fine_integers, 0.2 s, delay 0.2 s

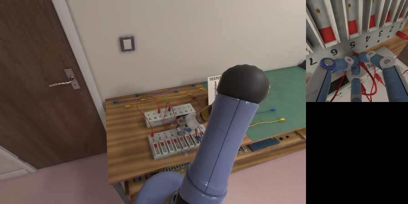R 426 -133 859, 34 48 -81, 47 65 59, 3, tips 0 -4 142, 11 5 145, -11 3 145. Base. Head -15 44. Camera 19 129 1509, 70 -19 -69, -26 -97 0
42588,-13339,85889,8678,26876,8789,258,0,-427,14212,1144,485,14461,-1073,307,14509,0,0,0,-2640,7665

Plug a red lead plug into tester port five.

42597,-13309,84802,8669,26889,8731,1315,-100,-122,14066,-1951,-441,12166,2220,-419,12010,-9,-1,-2,-2640,7665
